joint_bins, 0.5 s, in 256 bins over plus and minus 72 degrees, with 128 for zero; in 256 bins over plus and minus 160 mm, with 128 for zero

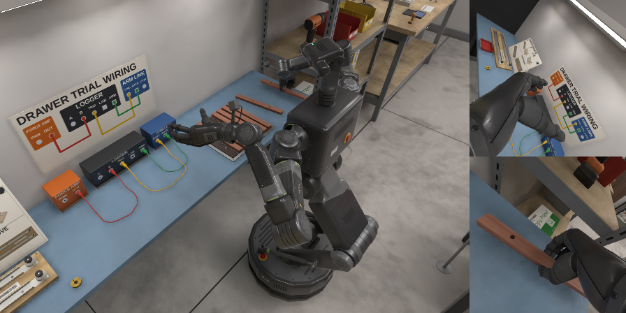R joints 99 61 -119 97 56 -84 126, 480 -457 867, 7 1 -100, 15 -99 0, 22, tips 16 29 124, 20 66 125, 4 65 125, -12 64 122, -27 62 109. L joints 101 132 -43 142 -100 62 -48, 256 456 1309, 96 -23 -14, -22 -97 9, 96, tips 15 12 123, 21 -106 124, 4 -106 125, -13 -107 122, -28 -104 102. Torso joints 287. Base. Camera -418 984 1994, 47 -52 -71, -75 -66 0

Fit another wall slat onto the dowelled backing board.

128 128 128 128 128 127 128 19 127 128 128 128 128 128 128 128 128 128 128 128 128 128 128 128 128 128 128 128 128 128 255 128 128 128 128 128 128 128 128 128 128 128 128 128 128 128 128 128 128 128
